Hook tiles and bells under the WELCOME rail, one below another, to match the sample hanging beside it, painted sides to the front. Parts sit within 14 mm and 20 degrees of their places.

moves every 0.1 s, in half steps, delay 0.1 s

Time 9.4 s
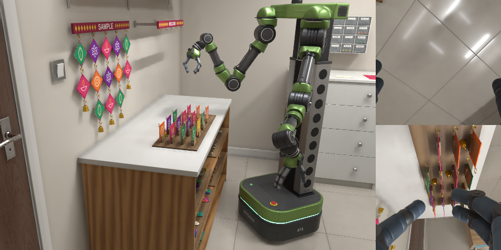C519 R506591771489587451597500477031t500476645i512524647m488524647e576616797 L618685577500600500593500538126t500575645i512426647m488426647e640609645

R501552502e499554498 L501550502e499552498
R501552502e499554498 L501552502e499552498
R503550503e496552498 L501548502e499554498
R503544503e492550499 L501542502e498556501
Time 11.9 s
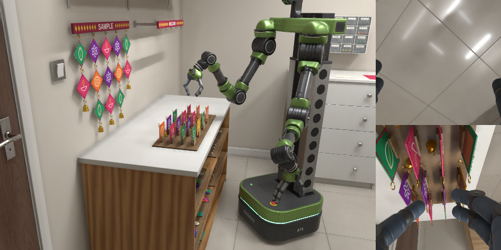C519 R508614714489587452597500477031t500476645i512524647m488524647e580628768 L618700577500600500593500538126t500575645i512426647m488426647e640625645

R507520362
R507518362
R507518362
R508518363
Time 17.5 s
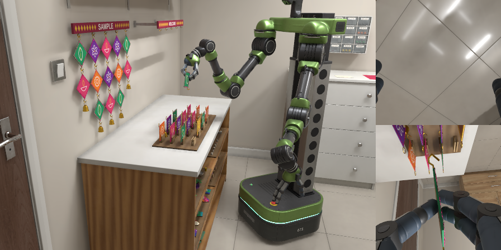C519 R500583706483569430597500477000t500493644i512507646m488507646e566617767 L618700577500600500593500538126t500575645i512426647m488426647e640625645

R477440629481500506500
R477438629480500504500
R475438627480498504500
R474438629480498504500
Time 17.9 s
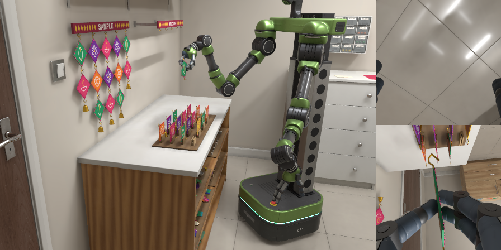C519 R496573727481560422597500476000t500493644i512507646m488507646e559616780 L618700577500600500593500538126t500575645i512426647m488426647e640625645

R475438630480500504500
R475438630480500504500
R477438629480500504500
R475438627480500504500
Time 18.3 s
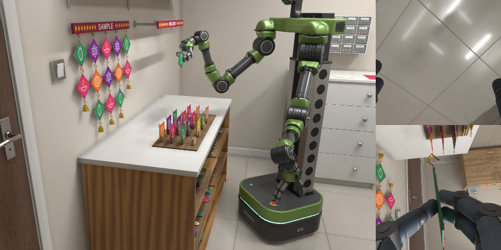C519 R491563748480551416597500477000t500493644i512507646m488507646e553613796 L618700577500600500593500538126t500575645i512426647m488426647e640625645

R473440627480500504500
R468440625480500504500
R456446617478500506500
R442452604478500506500
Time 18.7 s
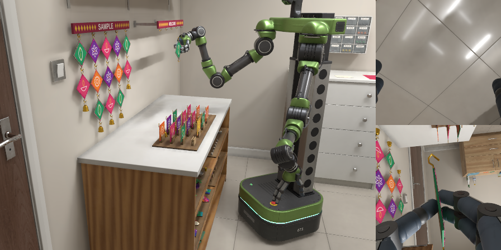C519 R486553769479540411597499477000t500493644i512507646m488507646e550608812 L618700577500600500593500538126t500575645i512426647m488426647e640625645

R426466580481500506500
R419474559483500504500
R425484539485500505500
R442492524490502504500
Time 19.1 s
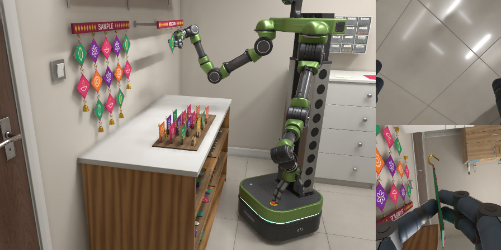C519 R474547782479530407598500478000t500493644i512507646m488507646e548602819 L618700577500600500593500538126t500575645i512426647m488426647e640625645

R465496512494502502500m500489495
hold
R497498503
hold
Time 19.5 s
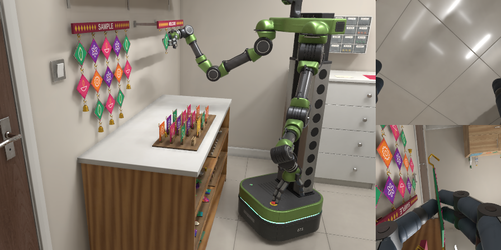C519 R468546784478526406597500477000t500493644i512507646m488507646e547600820 L617700577500600500593500538126t500575645i512426647m488426647e640625645

hold
hold
hold
R504498499
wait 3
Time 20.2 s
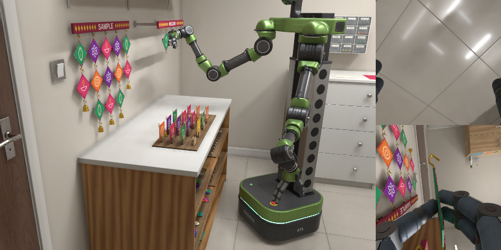C519 R468546784478526406597500477000t500493644i512507646m488507646e547601820 L618700577500600500593500538126t500575645i512426647m488426647e640625645

R493500498499500498500
R482500497497500497500
R475500495
R472500498496502498500
R472500501
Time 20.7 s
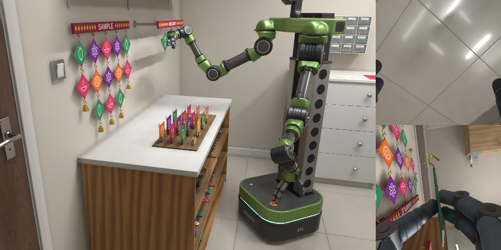C519 R465546783478526406597498477000t500493644i512507646m488507646e546599819 L618700577500600500593500538126t500575645i512426647m488426647e640625645

R473502505
R480506504
R487510503500500500500
R491512502
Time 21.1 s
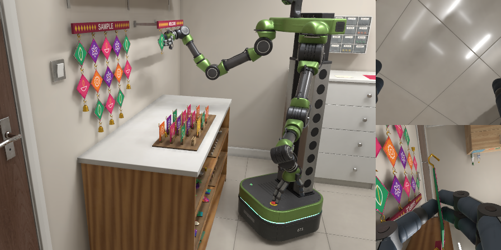C519 R460547784478524406597498476000t500493644i512507646m488507646e545598819 L618700577500600500593500538126t500575645i512426647m488426647e640625645

R493512504t500510496
R495508504
hold
R501500502
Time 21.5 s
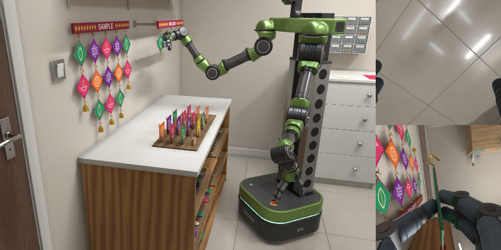C519 R459549784478525406597498477000t500493645i512507646m488507646e545598819 L618700577500600500593500538126t500575645i512426647m488426647e640625645

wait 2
R503500500t500505498i500495498m500495498
Rt500500499i500499500m500499500
R503502500t500498500i500502500m500502500
R503502503t500498500i500503500m500503500
R505504515t500497500i500504500m500504500
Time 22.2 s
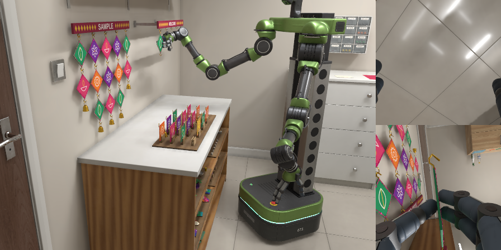C519 R459550784478525406597498477002t500490645i512509646m488509646e546598819 L618700577500600500593500538126t500575645i512426647m488426647e640625645

R509508532t500492500i500508500m500508500
R516516555t500487500i500513500m500513500
R526522570t500488500
R553524558
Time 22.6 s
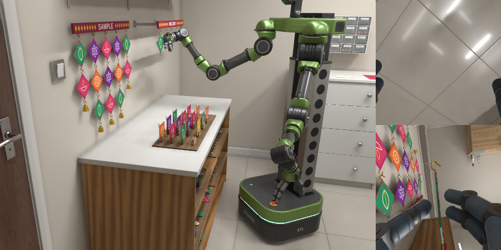C519 R461552791478525406597498476024t500479645i512520646m488520646e548600823 L617700577500600500593500538126t500575645i512426647m488426647e640625645

R581520533
R604522495504500499500
R615526464507498499500m500501500
R607536434513498497500
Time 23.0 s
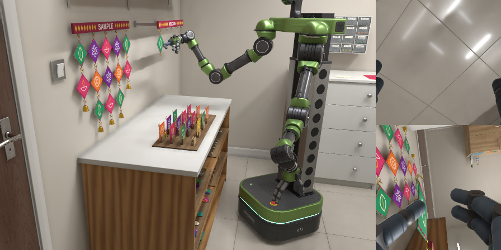C519 R475556793477526406597498476030t500476645i512523646m488523647e555609824 L618699577500600500593500538126t500575645i512426647m488426647e640625645

R591546413516498497500
R563552395519498494500
R535558385520498496500
R514558379520498496500
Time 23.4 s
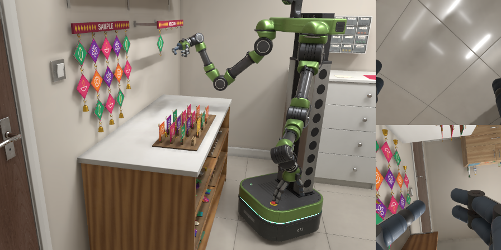C519 R487565777478536409597498476030t500476645i512523646m488523647e560618814 L618700577500600500593500538126t500575645i512426647m488426647e640625645

R503560378520498496500
R499560377520500496500
R497560378520500496500
R496560376520500496500
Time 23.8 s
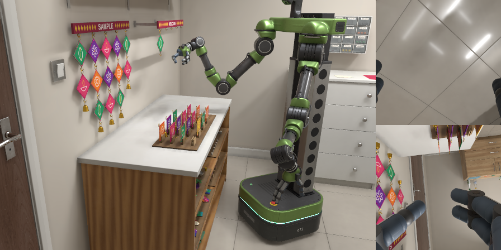C519 R487575757480547414597498476030t500476645i512523646m488523647e562621800 L617700577500600500593500538126t500575645i512426647m488426647e640625645

R496560376520500496500
R496560376519500497500
R497558378519500497500
R497558378519500497500
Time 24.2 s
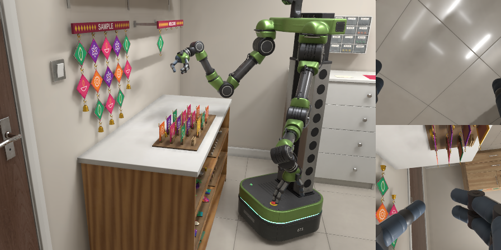C519 R486586736481556420597499477030t500476645i512523646m488523647e565623787 L618700577500600500593500538126t500575645i512426647m488426647e640625645

R497558378520500496500
R496560376520500496500
R495560378519500497500
R495560378519500497500
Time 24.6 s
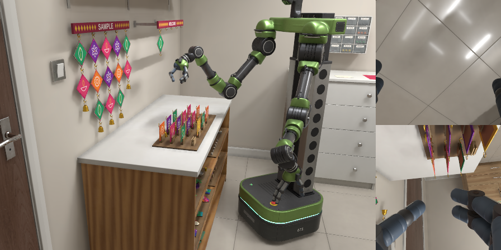C519 R485596715483566427597499477030t500476645i512523646m488523647e567621775 L618700577500600500593500538126t500575645i512426647m488426647e640625645

R496560379519500497500
R497560378519500497500
R497560378519502497500
R497560378519502497500
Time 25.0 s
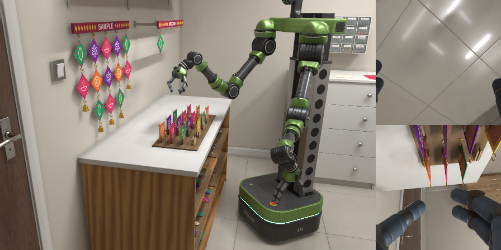C519 R484607694485574434597499477030t500476645i512523646m488523647e568617764 L618700577500600500593500538126t500575645i512426647m488426647e640625645

R496558379519500497500
R496558379519500497500
R496560382519500497500
R499568401519500497500
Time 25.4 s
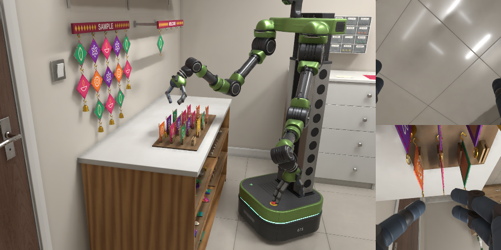C519 R483617674487581443597499477030t500476645i512523646m488523647e567609752 L618700577500600500593500538126t500575645i512426647m488426647e640625645

R498572425517500496500
R499568456514500498500
R499554480510500499500
R502534496
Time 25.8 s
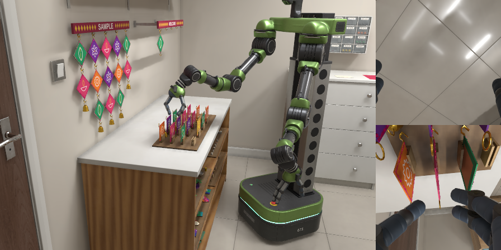C519 R482629664489586451597500477030t500476645i512523646m488523647e567602745 L618700577500600500593500538126t500575645i512426647m488426647e640625646

R501514502
hold
hold
hold
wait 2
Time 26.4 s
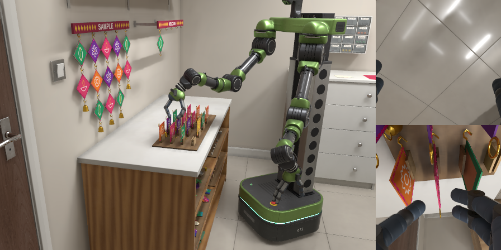C519 R482631663488587451597500477030t500476645i512523646m488523647e567602745 L618700577500600500593500538126t500575645i512426647m488426647e640625645

R500496506
hold
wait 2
R501510502t500503500i500496500m500496500
R503522503t500504500m500495500
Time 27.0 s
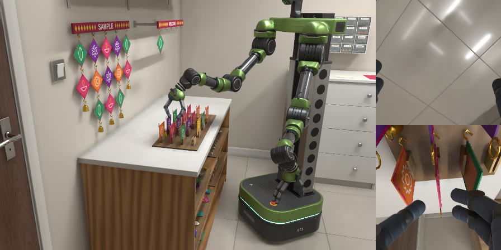C519 R482631664488587451597500477029t500476645i512522646m488523647e567602745 L618700577500600500593500538126t500575645i512426647m488426647e640625645

R503540503i500496500m500495500
R501548504t500504500i500496500m500495500
R501556504t500504500i500496500m500495500
R501558504i500496500m500495500
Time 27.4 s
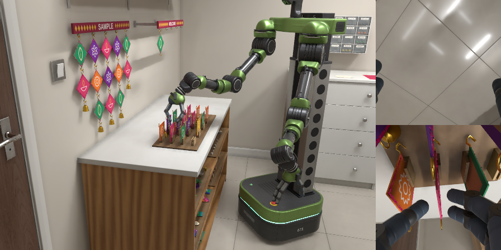C519 R482639664488587451597500477019t500481645i512517646m488517647e568604746 L618700577500600500593500538126t500575645i512426647m488426647e640625645

R501552504t500504500i500496500m500495500
R501540504t500504500i500496500m500495500
R503524503i500496500m500495500
Rt500504500i500496500m500495500
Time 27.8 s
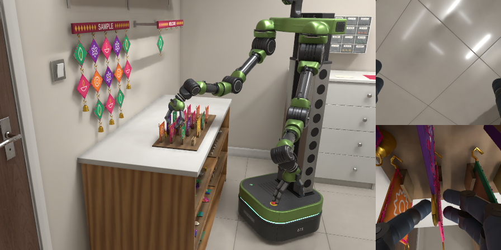C519 R482647664488587451597500477009t500486645i512513646m488511647e569605747 L618700577500600500593500538126t500575645i512426647m488426647e640625645

Rt500504500i500496500m500495500
Ri500496500m500495500
Rt500504501i500495500m500496500
R500496503t500504500i500495500
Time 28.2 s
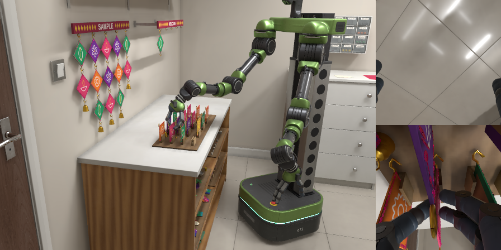C519 R482647664488587451597500477001t500489645i512508646m488506647e569605747 L618700577500600500593500538126t500575645i512426647m488426647e640625645

R500482503t500500499i500499500
R500464503t500504497i500497498m500495497
R501434502t500509495i500494496m500491495
R503408503t500512494i500492496m500489495
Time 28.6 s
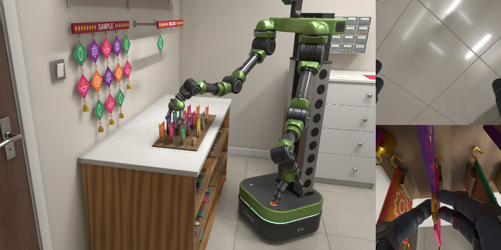C519 R482643664488587452597500477000t500490645i512507646m488505646e568605746 L618700577500600500593500538126t500575645i512426647m488426647e640625645

R501384502m500491496
R501370504t500511496
R502362511t500510496
R501364526
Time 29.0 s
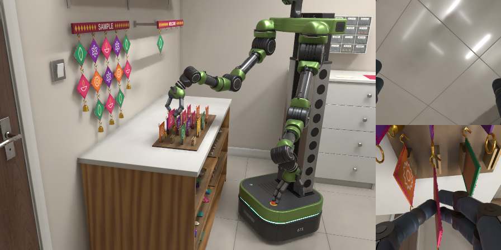C519 R482623664488587451597500477000t500491644i512507646m488505646e566600744 L618700577500600500593500538126t500575645i512426647m488426647e640625645

R502384557493500501500
R502408591484500503500
R501438621479500503500
R502456636477500504500
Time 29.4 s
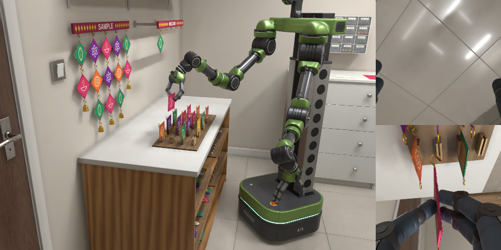C519 R482606676487583446597500476000t500491644i512507646m488505646e564603750 L618700577500600500593500538126t500575645i512426647m488426647e640625645

R501468642477500504500
R501474645476500505500
R503474643476498505500
R501474645476498505500
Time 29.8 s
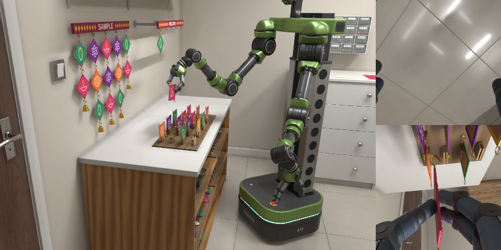C519 R482601699484574435597500476000t500491644i512507646m488505646e565615765 L618700577500600500593500538126t500575645i512426647m488426647e640625645

R503472643478498506500
R500472643478500506500
R501472642477500504500
R500474643477500504500
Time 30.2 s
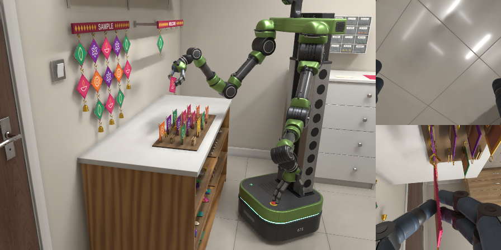C519 R482596722482565426597500477000t500491644i512507646m488505646e566622779 L618700577500600500593500538126t500575645i512426647m488426647e640625645

R501474642477500504500
R501474642476500505500
R501474642477498507500
R501474642477498507500
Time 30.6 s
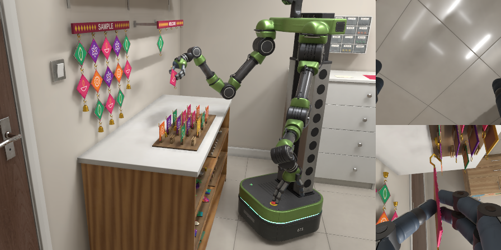C519 R482591746480553418597500477000t500491644i512507646m488505646e567626794 L618700577500600500593500538126t500575645i512426647m488426647e640625645

R500474643476500505500
R496472641476500505500
R479474632476500505500
R460476619476500505500
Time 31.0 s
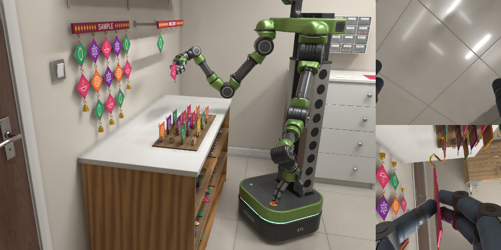C519 R481587769479541411597500477000t500491644i512507646m488505646e569626807 L618700577500600500593500538126t500575645i512426647m488426647e640625645

R437482595476500505500
R424486571478500506500
R427490544483500504500
R443492526
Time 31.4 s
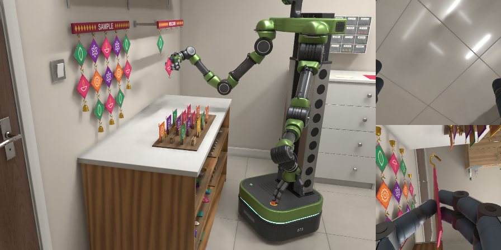C519 R469584782479529407597500478000t500491644i512507646m488505646e564622814 L618700577500600500593500538126t500575645i512426647m488426647e640625645

R465496512494500502500
hold
R497498503
R501498502500502500500
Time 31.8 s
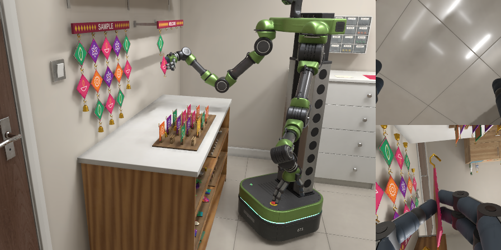C519 R465584783479526406598500478000t500491644i512507646m488505646e562620815 L618700577500600500593500538126t500575645i512426647m488426647e640625645

hold
hold
hold
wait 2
R504498499
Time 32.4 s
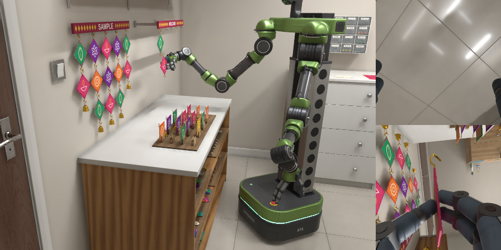C519 R465584783478526406597500477000t500491644i512507646m488505646e562620815 L618700577500600500593500538126t500575645i512426647m488426647e640625645

hold
hold
hold
R493500501498488507500
R483502502496476511500
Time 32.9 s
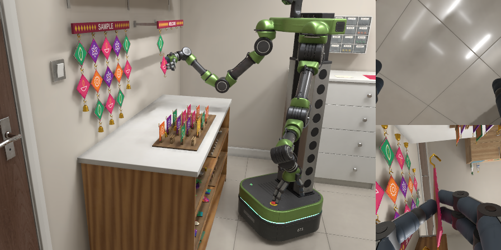C519 R465584783479526406598501478000t500491644i512507646m488505646e562620815 L618700577500600500593500538126t500575645i512426647m488426647e640625645

R473504505498478510500
R470504508
R477506507500496503500
R488508505
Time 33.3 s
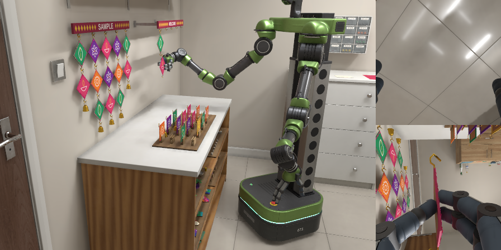C519 R460585784487524404599505488000t500491644i512507646m488505646e557615817 L617700577500600500593500538126t500575645i512426647m488426647e640625645

R494512502
R494514502
hold
hold
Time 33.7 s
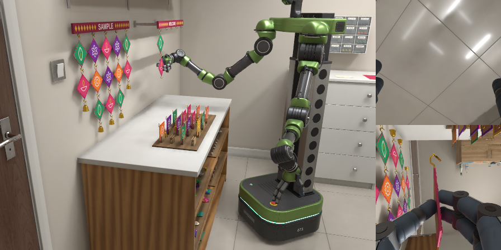C519 R459587784487524404599505488000t500491644i512507646m488505646e557615817 L618700577500600500593500538126t500575645i512426647m488426647e640625645

hold
R501498502
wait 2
Rt500505498i500496498m500495498
R503500500t500501500i500499500m500499500
Rt500498500i500502500m500501500
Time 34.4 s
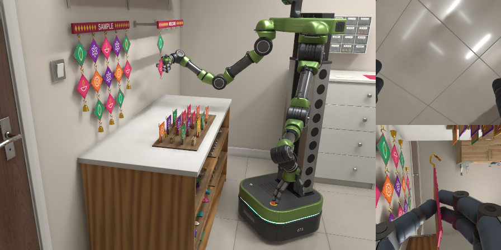C519 R459587784487524404599505488000t500491644i512507646m488505647e557615817 L618700577500600500593500538126t500575645i512426647m488426647e640625645

R503502503t500497500i500503500m500503500
R505504515t500496500i500504500m500504500
R509510532t500492500i500508500m500511500
R516516555t500488501i500513501m500515500
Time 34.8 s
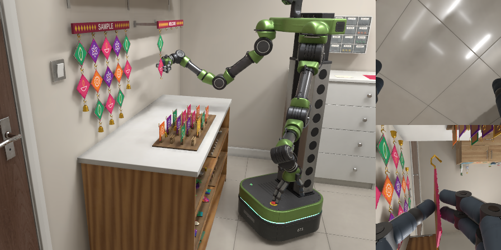C519 R459588786487524404599505488008t500486645i512511646m488510647e558615818 L618700577500600500593500538126t500575645i512426647m488426647e640625645

R526522570m500513500
R553524558
R581522533m500504500
R605522493504500499500i500502500
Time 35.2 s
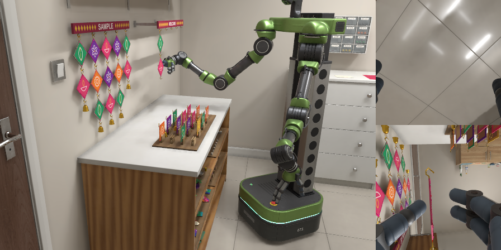C519 R466592795487524404599505488029t500476645i512522647m488522647e563619821 L617700577500600500593500538126t500575645i512426647m488426647e640625645

R615526461510500499500
R605534432517502496500
R587540411523504493500
R556540391526504493500
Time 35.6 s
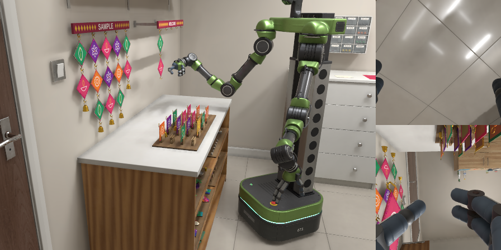C519 R483598786486532406599504486030t500476645i512523647m488523647e576630815 L618700577500600500593500538126t500575645i512426647m488426647e640625645

R524538378529504494500
R501536370529502494500
R488534367528504492500
R485532367526504493500
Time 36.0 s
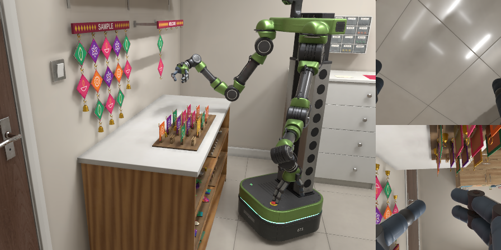C519 R485604765486548413599502485030t500476645i512523647m488523647e577632804 L618700577500600500593500538126t500575645i512426647m488426647e640625645

R483530367527504495500
R483530367527504495500
R483532367527504495500
R484532366527506495500
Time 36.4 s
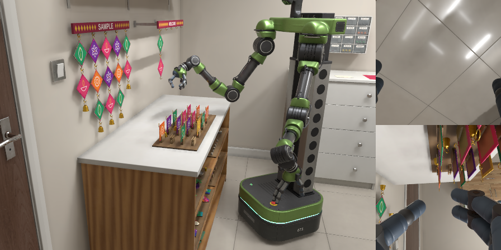C519 R482610743486561422599501483030t500476645i512523647m488523647e574630793 L618700577500600500593500538126t500575645i512426647m488426647e640625645

R484532366526506493500
R483532367526506493500
R483532367527504495500
R483532367527504495500
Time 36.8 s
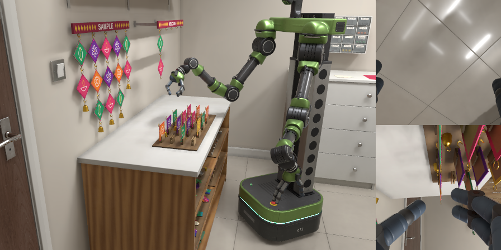C519 R479616721487573433598500480030t500476645i512523647m488523647e570625779 L618700577500600500593500538126t500575645i512426647m488426647e640625645

R484534371527504495500
R487544390527506495500
R491556413524506495500
R495558446520504496500
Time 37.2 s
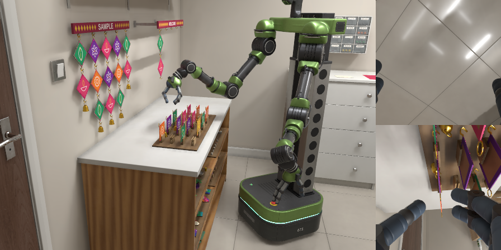C519 R476624701488583446597500478030t500476645i512523647m488523647e567617766 L618700577500600500593500538126t500575645i512426647m488426647e640625645

R498550473514502498500
R499532493
hold
hold
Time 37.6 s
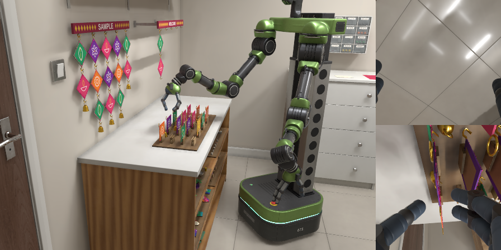C519 R475631698488587451597500477030t500476645i512523647m488523647e567616763 L618700577500600500593500538126t500575645i512426647m488426647e640625645

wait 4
R500498506
hold
hold
hold
